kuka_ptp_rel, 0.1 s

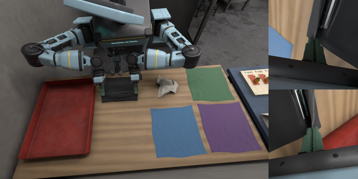R joints 141 45 -111 143 -127 81 14, 455 -166 888, 62 1 -79, 79 -1 62, 2. L joints 129 21 -97 129 -125 94 18, 462 44 888, 62 -1 -78, -78 0 -62, 2. Torso joints 327. Base. Camera 862 28 1597, -51 1 -86, 8 100 -4

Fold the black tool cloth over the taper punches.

R: PTP_REL {A1 -0.15, A2 -0.02, A3 -0.11, A4 0.25, A5 -0.49, A6 0.18, A7 0.36}
R: GRIP(0.0)
L: PTP_REL {A1 -0.11, A2 -0.18, A3 -0.34, A4 0.41, A5 -0.76, A6 0.33, A7 0.57}
L: GRIP(0.0)
